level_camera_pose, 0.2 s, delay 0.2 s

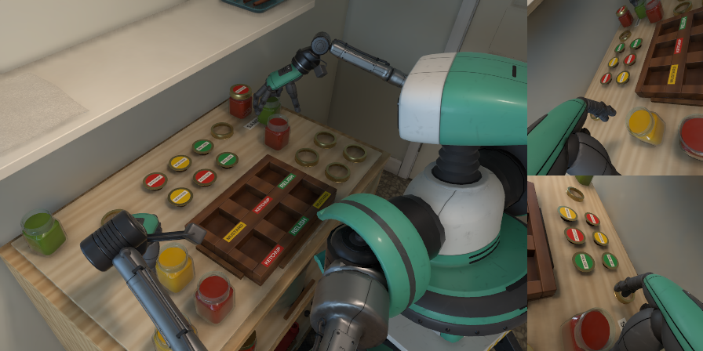R 68 669 984, 0 100 0, -99 0 -11, 96, tips 15 -12 123, 24 105 124, 6 106 125, -10 40 67, -22 39 60. L -176 619 423, 0 100 0, 15 0 -99, 96, tips 15 12 123, 24 -105 124, 6 -106 125, -10 -40 66, -22 -39 60. Base. Camera 812, 3 69 72, 100 -4 0
R517667496500600500401500489096t500500500i500500500m500500500r500500500l500500500 L456655356500600500515500401096t500500500i500500500m500500500r500500500l500500500 B500500500

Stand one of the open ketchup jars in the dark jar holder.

R517667497i499500500 Ll501500500
